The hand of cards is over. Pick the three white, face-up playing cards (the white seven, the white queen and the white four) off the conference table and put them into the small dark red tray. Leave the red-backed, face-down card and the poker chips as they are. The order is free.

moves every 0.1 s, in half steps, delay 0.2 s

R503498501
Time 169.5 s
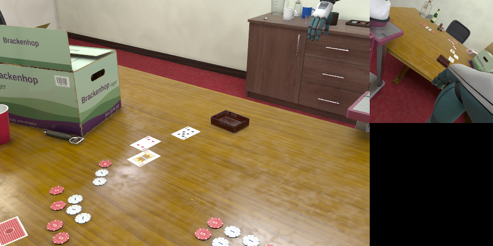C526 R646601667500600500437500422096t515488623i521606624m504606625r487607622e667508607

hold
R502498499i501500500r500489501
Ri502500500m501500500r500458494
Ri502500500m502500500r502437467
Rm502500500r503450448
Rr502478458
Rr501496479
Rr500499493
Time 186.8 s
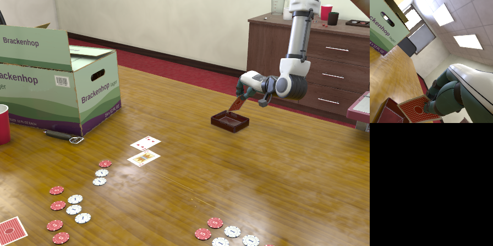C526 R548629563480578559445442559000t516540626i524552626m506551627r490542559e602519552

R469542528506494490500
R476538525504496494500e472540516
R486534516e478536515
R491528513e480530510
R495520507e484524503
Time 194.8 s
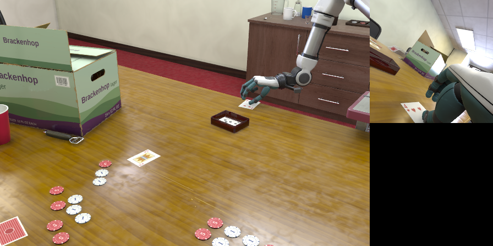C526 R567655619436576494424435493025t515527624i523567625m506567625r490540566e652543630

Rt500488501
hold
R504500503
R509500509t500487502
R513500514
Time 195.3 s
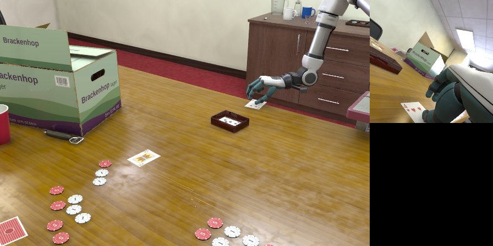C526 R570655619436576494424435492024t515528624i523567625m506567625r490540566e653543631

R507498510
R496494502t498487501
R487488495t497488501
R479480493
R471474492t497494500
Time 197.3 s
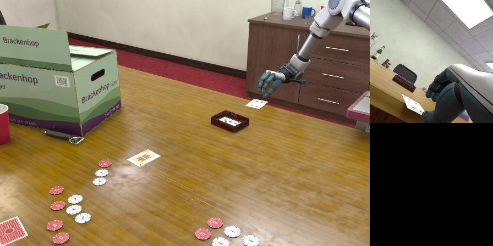C526 R583656634444560443458420458026t515526624i523567625m506567625r490540566e653570639

R476506469499494503500e483514497
R475498468
R485494478
hold
hold
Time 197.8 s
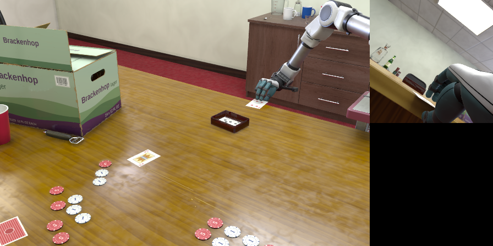C526 R578661628448557436464418456026t515526624i523567625m506567625r490540566e648574639

hold
R499492498t500505500i500495500m500495500
R499488498
R501484497t500505500i500495500m500495500
R502482499t500505500i500494500m500495500
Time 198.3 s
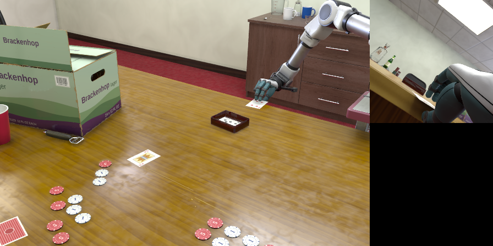C526 R578660627448557437464418456022t515528625i523564626m506565625r490540566e648573639

R502482499t500505500i500495500m500495500
R502480499t500505500i500494500m500495500
R502480499t500505500i500494500m500495500
R502482499t500505500i500494500m500495500
R502482499t500505500i500494499m500495500
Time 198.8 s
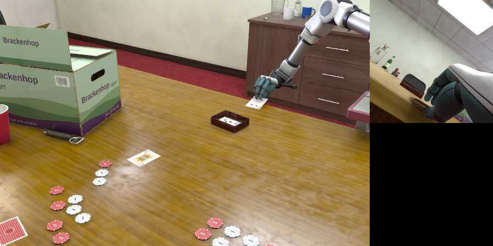C526 R578656627448557437464418456006t515536625i524556626m506557625r490540566e648569638

R501482497t500505500i500494499m500495500
R499484498t500507500i500494499m500494500
R499486498t500508499m500493499
R502490499t500506498i499497499m499496498
Rt500511496i498495498m499494496r500501498
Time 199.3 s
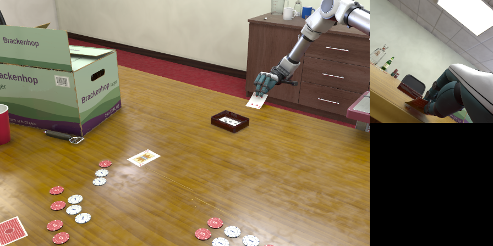C526 R577652626448557437464418456000t515539626i525550626m507552627r490540566e648566637

Rr500500497
Rr500500497
R501494497i498495498r500500497
R495476485499508498500r500500497
R489454468501516497500r500500497e516440488
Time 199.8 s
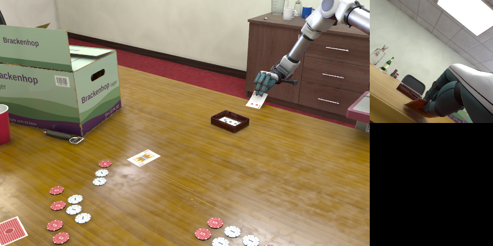C526 R577651626448557437464418456000t515539625i525550626m507552627r490540563e648565637

R483434452502524495500r500501498e523412478
R477424444504530494500
R474434446504534494500r500501499
R472448451503538492500r500501499
R471464459501536493500
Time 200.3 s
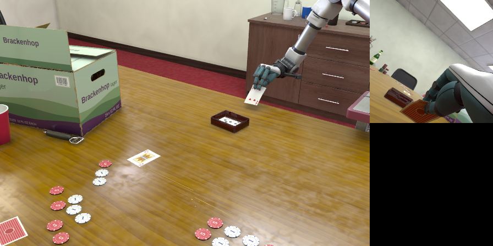C526 R572638616439561449452421463000t515540625i524550625m507552626r490541560e653543630

R469474464503536492500
R466480467503538492500
R467484469504538494500
R467490469504538494500
R468492471503538492500
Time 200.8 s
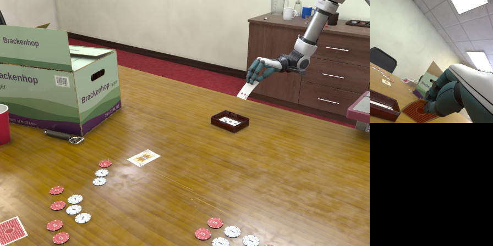C526 R563631606430567473436426481000t515540625i525550626m507552626r490542559e653529622

R468494471503538492500
R470494470503538492500
R473494471503538492500e452486466
R473492467503538492500
R476494460503538492500
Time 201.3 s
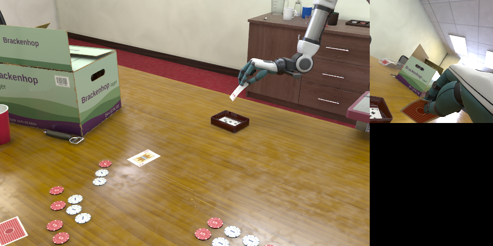C526 R554630599431572499428431502000t515540625i525550626m507552626r490542559e643524614

R480494459504538494500
R483494457504540494500
R485494452503540492500
R490492447503538492500
R494492443503538492500e438502437
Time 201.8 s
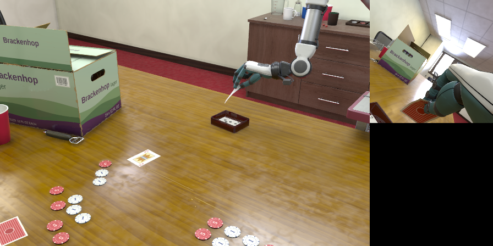C526 R548629589440577524428436526000t515540625i525550626m507552626r490542559e626521599

R499492438503540492500e439508439
R503492434503540492500e437512435
R505492433503538492500e441516433
R504492436504536494500e445518438
R503492443504532494500e454520447
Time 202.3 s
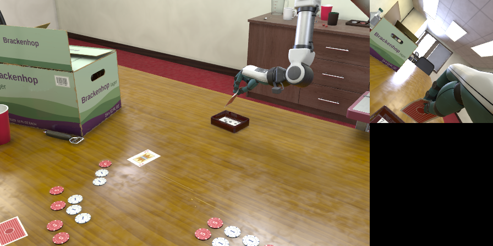C526 R548628574458580543436440548000t515540625i525550626m507552626r490542559e610522582

R503494456502526495500
R504494476
hold
R503496501500502500500
hold
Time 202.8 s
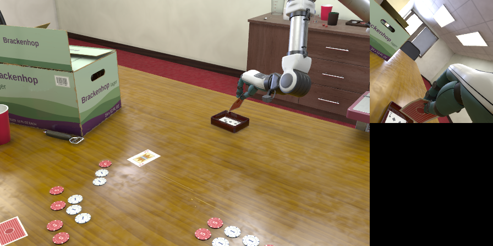C526 R549628563472580552445442560000t515540625i525550626m507552626r490542559e603525573

hold
R491510509
R480526519502498499500
R473538527e479538517
R472540529501498497500e478542519
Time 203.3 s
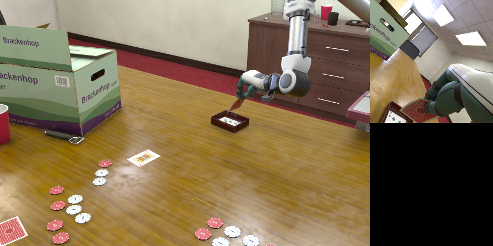C526 R547630564473580553445442560000t515540625i525550626m507552626r490542559e601528573

R476538525e480538514
R484536517e480536510
R490530512
R494524510
R498514505
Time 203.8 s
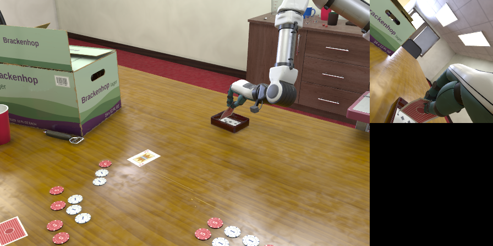C526 R541641570474581553444442559000t515540625i525550626m507552626r490542559e596537577

R501502502
hold
hold
Rt500508498i499496499m499496498
Rt500499499i500504501m500504499r500499503
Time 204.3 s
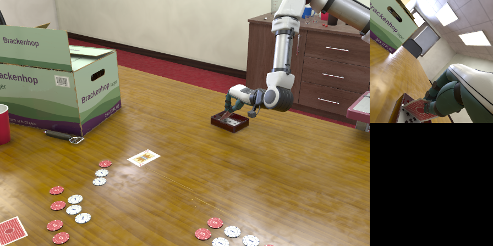C526 R540644571474581553444442559000t515540625i525550626m507552626r490542559e595539577

Rt500490499i500513501m500512499r500499505
Rt500487499i499511499m500514499r500499506
Ri500514499m500511500r500499505
Ri500509499
Rr500500501
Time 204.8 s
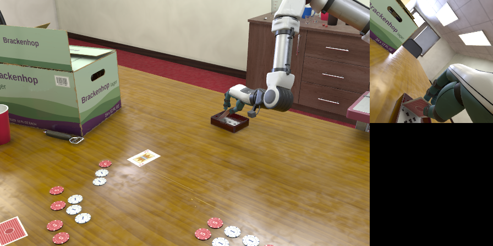C526 R540644571474581553444442559017t515530625i524560626m506564625r490541564e596539577

hold
hold
hold
hold
R505496497
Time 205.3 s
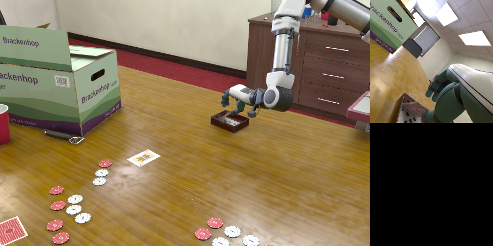C526 R540644571474581553444442559026t515526624i524567625m506567626r490540566e595539577

R510498493
R517500485
R523500480
R528494475e494504492
R526476476e504490494
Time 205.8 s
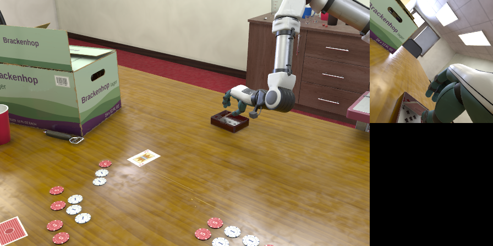C526 R542644569473581553444442559026t515526624i524567625m506567626r490540566e595539575

R521454479e516468492
R501442475501494502500e522458489
R471450463499482503500e518464487
R444468454497474504500e509480487
R425480447495468504500e499494489
